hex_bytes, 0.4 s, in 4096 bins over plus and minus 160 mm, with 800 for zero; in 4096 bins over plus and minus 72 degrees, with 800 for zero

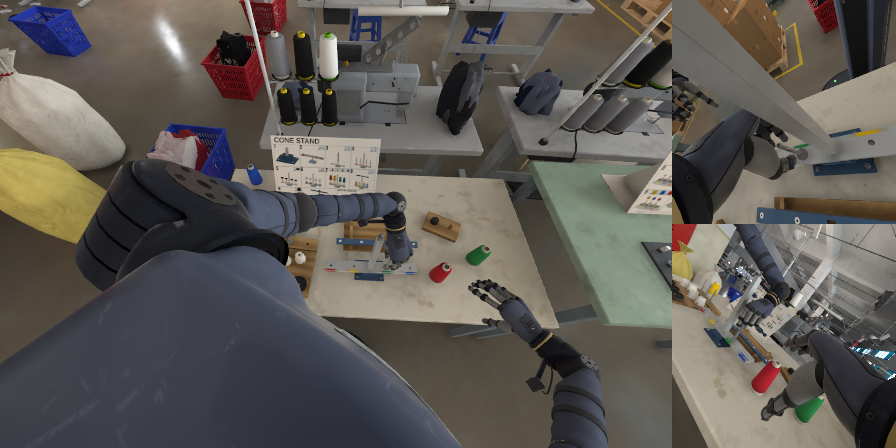R 418 722 145, -34 80 49, -42 -60 68, 96, tips 15 -12 123, 21 106 124, 4 106 125, -13 107 122, -28 104 102. L 185 782 302, 0 100 0, -28 0 96, 13, tips 15 -27 124, 16 -66 125, 7 -44 70, -10 -41 63, -22 -39 57. Base. Head 44 60. Camera 889, 0 87 50, 100 0 0

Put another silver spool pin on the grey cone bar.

8008008008008008000008008008008008008008008008008008008008008008008028126F5800800800DCD8008008008008008007F48088148027FD82780780380C800800800800800
